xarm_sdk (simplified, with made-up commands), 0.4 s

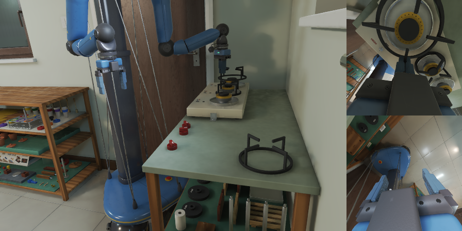R 215 -220 175, 0 0 -100, 0 -100 0, 94. L 280 457 149, 0 0 -100, 96 -29 0, 6. Base. Camera 1141 -713 384, -71 63 -32, 68 73 -7
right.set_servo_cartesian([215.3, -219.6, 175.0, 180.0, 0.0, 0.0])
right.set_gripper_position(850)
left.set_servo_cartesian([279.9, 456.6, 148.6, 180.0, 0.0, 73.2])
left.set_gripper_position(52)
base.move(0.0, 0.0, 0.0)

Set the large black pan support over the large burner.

right.set_servo_cartesian([215.2, -219.8, 175.0, 180.0, 0.0, 0.0])
left.set_servo_cartesian([279.9, 457.2, 122.3, 179.9, -0.4, 73.2])
left.set_gripper_position(0)
base.move(0.0, 0.2, 0.0)
